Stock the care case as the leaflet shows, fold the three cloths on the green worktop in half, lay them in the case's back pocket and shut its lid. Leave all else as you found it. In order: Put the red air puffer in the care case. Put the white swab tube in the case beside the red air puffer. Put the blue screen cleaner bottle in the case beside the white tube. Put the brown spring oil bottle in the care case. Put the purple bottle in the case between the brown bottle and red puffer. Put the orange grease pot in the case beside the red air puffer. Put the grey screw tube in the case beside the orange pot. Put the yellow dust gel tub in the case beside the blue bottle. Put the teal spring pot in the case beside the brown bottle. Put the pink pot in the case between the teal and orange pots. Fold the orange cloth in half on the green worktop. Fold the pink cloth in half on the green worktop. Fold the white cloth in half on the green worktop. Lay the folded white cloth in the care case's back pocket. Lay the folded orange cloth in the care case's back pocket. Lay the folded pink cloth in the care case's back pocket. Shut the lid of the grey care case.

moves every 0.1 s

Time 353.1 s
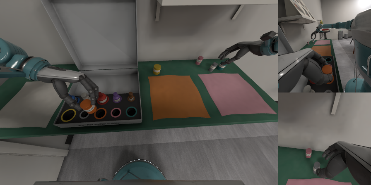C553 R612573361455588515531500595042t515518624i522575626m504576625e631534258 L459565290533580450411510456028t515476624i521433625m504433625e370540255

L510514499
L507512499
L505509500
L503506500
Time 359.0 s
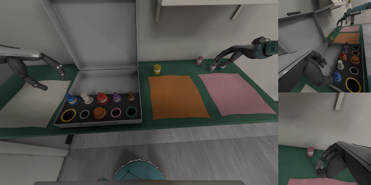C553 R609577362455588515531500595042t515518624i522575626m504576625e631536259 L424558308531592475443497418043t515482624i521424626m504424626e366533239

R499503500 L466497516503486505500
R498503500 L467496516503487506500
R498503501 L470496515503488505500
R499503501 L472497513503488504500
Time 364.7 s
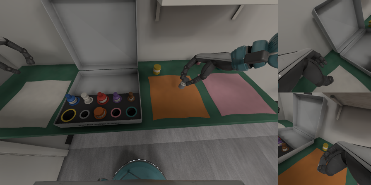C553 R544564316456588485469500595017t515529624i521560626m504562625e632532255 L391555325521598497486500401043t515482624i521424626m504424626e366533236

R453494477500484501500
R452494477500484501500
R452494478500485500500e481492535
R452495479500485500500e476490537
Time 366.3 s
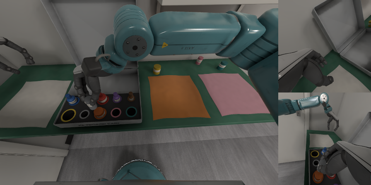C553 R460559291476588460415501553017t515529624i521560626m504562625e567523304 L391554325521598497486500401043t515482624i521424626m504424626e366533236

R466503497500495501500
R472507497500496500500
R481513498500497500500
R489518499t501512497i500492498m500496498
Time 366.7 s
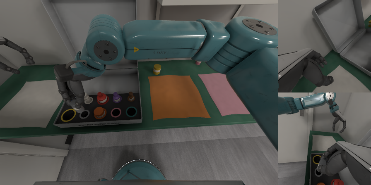C553 R449563289479588458412501547017t515529624i521560626m504562625e555526304 L391554325521598497486500401043t515482624i521424626m504424626e366533236

R495517500500499501500
R498514500
R500511500
R500507500
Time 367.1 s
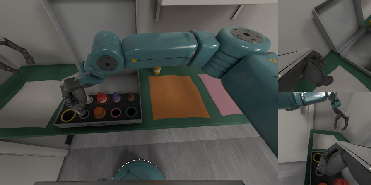C553 R448569289478588458412500547017t515529624i522560626m504561625e553530304 L391554325521598497486500401043t515482624i521424626m504424626e366533236

R500503500
R500501500
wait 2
R500501500501500499500
R499502499502500497500
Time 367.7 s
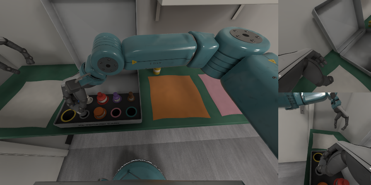C553 R448570289478588458412500547017t515529624i522560626m504561625e553530304 L391554325521598497486500401043t515482624i521424626m504424626e366533236

R498502499502500496500
R499503499
R500504500
R500504500
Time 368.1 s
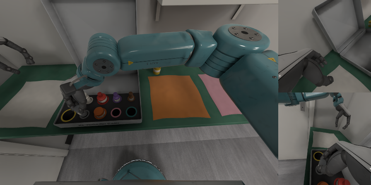C553 R448571289482590460412503547017t515529624i522560626m504561625e551529304 L391554325521598497486500401043t515482624i521424626m504424626e366533236

R500503500
R500503500
R500503500
R500503500
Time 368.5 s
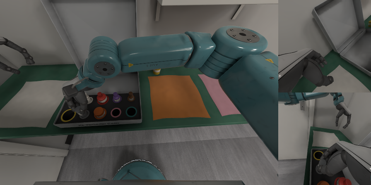C553 R448572289482590460412503547017t515529624i522560626m504561625e551530304 L391554325521598497486500401043t515482624i521424626m504424626e366533236

R500504500
R500505500
R500506500
R500506500
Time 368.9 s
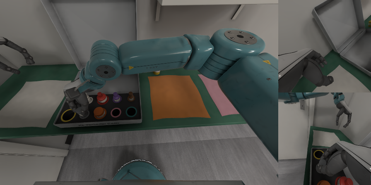C553 R448574289482590460412503547017t515529624i522560626m504561625e552531304 L391554325521598497486500401043t515482624i521424626m504424626e366533236

R500505500
R500505500
R500504500
R500502500
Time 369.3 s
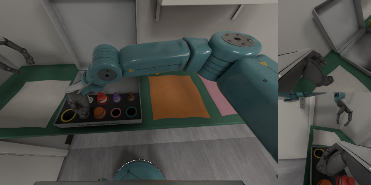C553 R448577289482590460412503547017t515529624i522560626m504561625e551532304 L391554325521598497486500401043t515482624i521424626m504424626e366533236

R500501500
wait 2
Rt501509498i499494498m500498499
Rt500503500i500498500m500499500
Rt500499500i500501500m500501500
Rt500499500i500501500m500501500
Rt500498500i500502500m500502500
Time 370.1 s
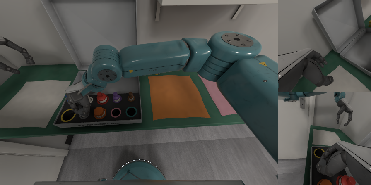C553 R448577289482590460412503547021t514527625i521562626m504563625e551532304 L391554325521598497486500401043t515482624i521424626m504424626e366533236

Rt500498500i500502500m500503500
Rt500495500i500507500m500506500
Ri500509499m500506500
Rt501498500i500506499
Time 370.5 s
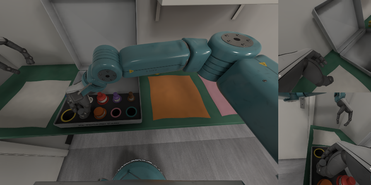C553 R448577289482590460412503547032t514522625i522569626m504569625e551532304 L391554325521598497486500401043t515482624i521424626m504424626e366533236

hold
hold
hold
R500495500t500496500i500505500m500505500
R500489500t500490500i500510500m500511500
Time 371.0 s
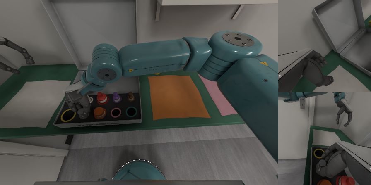C553 R448575289481590460412503547037t515521625i522573625m504573625e551532304 L391554325521598497486500401043t515482624i521424626m504424626e366533236

R500480500t500488500i500512500m500513500
R502474501500501500500
R510469506500504500500
R520471511500507500500e521478499
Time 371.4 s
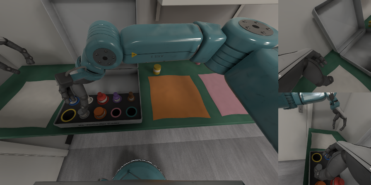C553 R451564291480590461414502551058t515511625i522583625m504584625e554526304 L391554325521598497486500401043t515482624i521424626m504424626e366533236

R530482516500511501500
R537495520500514501500
R541502523500516501500
R541502523500516501500
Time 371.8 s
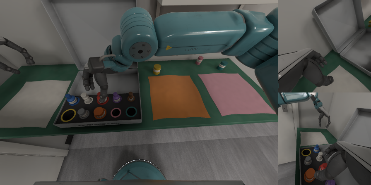C553 R467561300470589467427501568058t515510625i522583625m504584625e570522303 L391554325521598497486500401043t515482624i521424626m504424626e366533236

R541502522500516500500
R541502522500515500500
R540502522499515500500
R540503522499516501500
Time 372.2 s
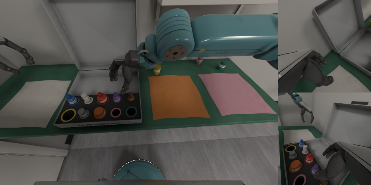C553 R484562310462589474444501583058t515510625i522583625m504584625e587522299 L391554325521598497486500401043t515482624i521424626m504424626e366533236

R539503522500516501500e533501485
R538503522500516500500
R535503522500515500500
R533504521500515500500
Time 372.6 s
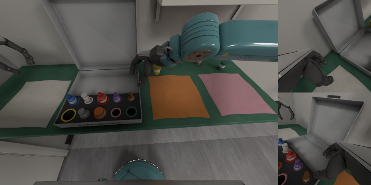C553 R500564320456588484465500594058t515510625i522583625m504584625e601524293 L391555325521598497486500401043t515482624i521424626m504424626e366533236

R532505521500516500500
R530505520500516500500
R528506520500516499500
R526506520500516499500
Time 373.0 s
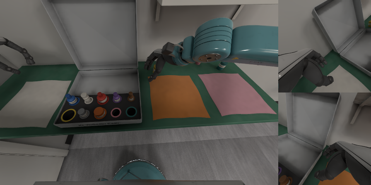C553 R512566329454588495489500599058t515510625i522583625m504584625e608526288 L391555325521598497486500401043t515482624i521424626m504424626e366533236

R525506520500516500500
R525506520500515500500e507501494
R524506519500515500500e506500495
R522506517501514500500
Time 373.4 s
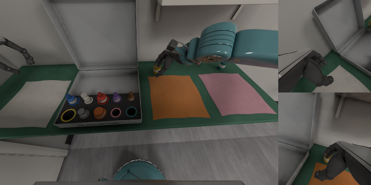C553 R523568338453588505512500599058t515510625i522583625m504584625e611527285 L391554325521598497486500401043t515482624i521424626m504424626e366533236

R520505516501513499500
R518505516500512499500
R514506518500510500500
R510508521500508500500
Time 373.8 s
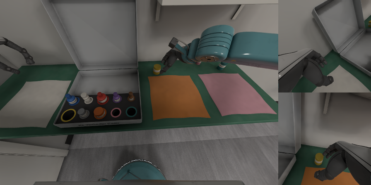C553 R530571346455588513528500596058t515510625i522583625m504584625e612528285 L391554325521598497486500401043t515482624i521424626m504424626e366533236

R505507522500505500500
R500506521
R498505517
R498504514
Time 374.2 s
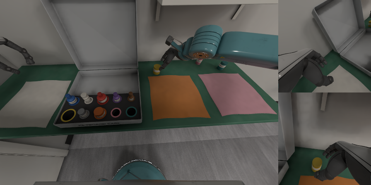C553 R530573354455588514531500595058t515510625i522583625m504584625e609530288 L391554325521598497486500401043t515482624i521424626m504424626e366533236

R498502510
R498502506
R500501503
hold
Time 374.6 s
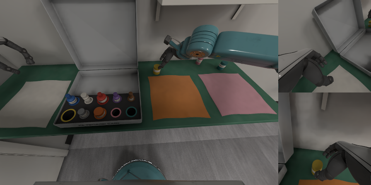C553 R530574356455588514531500595058t515510625i522583625m504584625e607531289 L391554325521598497486500401043t515482624i521424626m504424626e366533236

hold
hold
R499502500
R497505501
R495509501
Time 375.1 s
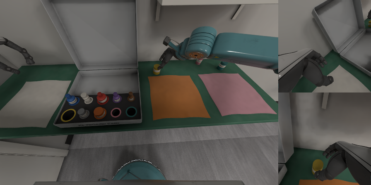C553 R529575357455588514531500595058t515510625i522583625m504584625e607531289 L391554325521598497486500401043t515482624i521424626m504424626e366533236

R494512502
R494512502500501500500
R494511502
R495508501e496500503
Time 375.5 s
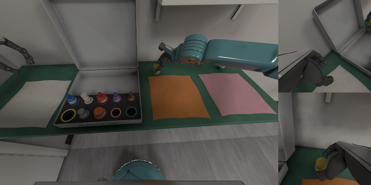C553 R526581357456588514531500595058t515510625i522583625m504584625e605534291 L391554325521598497486500401043t515482624i521424626m504424626e366533236

R497504501
hold
R500501500
hold
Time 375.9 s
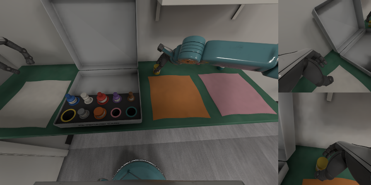C553 R526581358455588515532500595058t515510625i522583625m504584625e604533292 L391554325521598497486500401043t515482624i521424626m504424626e366533236

hold
Rt500503500i500497500m500497500
Rt500506500i500495500m500495500
Rm500495500
Rt500504500i500495500m500495500
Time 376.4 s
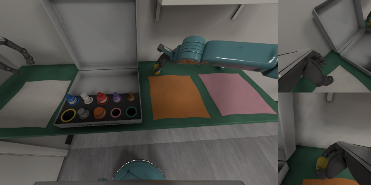C553 R526581358455588515532500595049t515515625i522579625m504579625e604533292 L391554325521598497486500401043t515482624i521424626m504424626e366533236

Rt500504500i500495500m500495500
Rt500504500i500495500m500495500
Rt500504500i500495500m500495500
Rt500505500i500495500m500495500
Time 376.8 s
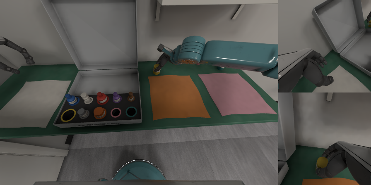C553 R526581358456588515532500595038t515520625i522573625m504573625e604533292 L391554325521598497486500401043t515482624i521424626m504424626e366533236

Rt500505500i500495500m500495500
Rt500500499i500498500m500498500
Rt500504499i499498499
Rt500509498i499496499m500498499
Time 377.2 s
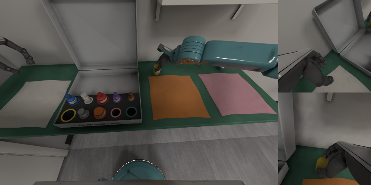C553 R526581358456588515532500595036t515520624i521571625m504571626e604533292 L391554325521598497486500401043t515482624i521424626m504424626e366533236

Rt501512498i499494499m500497499
Ri500494499
Ri500493499m501496499
hold
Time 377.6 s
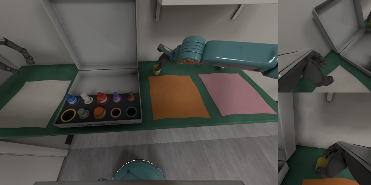C553 R526581358456588515532500595034t515522624i521570625m504571625e604533292 L391554325521598497486500401043t515482624i521424626m504424626e366533236

hold
R500497500
R500493500
R500488498500499500500
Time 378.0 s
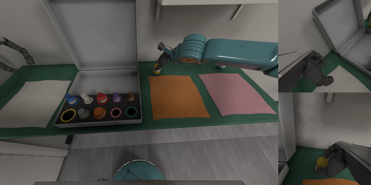C553 R526579357456588515531500595034t515522624i521570626m504571625e604533292 L391554325521598497486500401043t515482624i521424626m504424626e366533236

R500485495500498500500
R500485487500496500500
R499487478500494500500
R499489471500491500500
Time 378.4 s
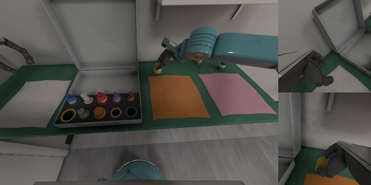C553 R526573350455588512525500597034t515522624i521570626m504571625e607530289 L391554325521598497486500401043t515482624i521424626m504424626e366533236

R498490466500489500500
R496491462500487500500
R493491462500486500500
R489492465499485500500e508493491
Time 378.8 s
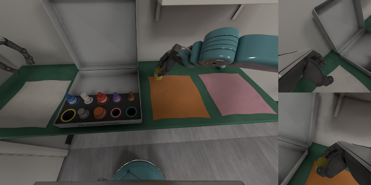C553 R523569334453588503505499600034t515522624i521570626m504571625e614529283 L391554325521598497486500401043t515482624i521424626m504424626e366533236

R486492469499484500500
R483492472499484500500
R482492473500485500500
R482492474500485500500
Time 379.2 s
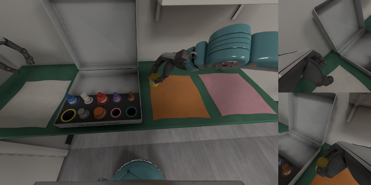C553 R516566321454589492482499598034t515522624i521570626m504571625e614526282 L391554325521598497486500401043t515482624i521424626m504424626e366533236

R482492474499484500500
R482492474499484500500
R482492474500485500500
R481493475500485501500e493492505
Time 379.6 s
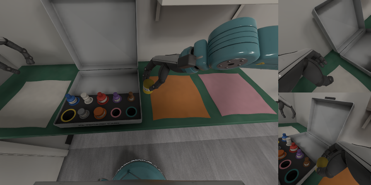C553 R509563310457589482460500592034t515522624i521570626m504571625e612524284 L391554325521598497486500401043t515482624i521424626m504424626e366533236

R478493475500485501500e489491508
R474493476500485500500
R470493477499484500500
R463494479499485500500
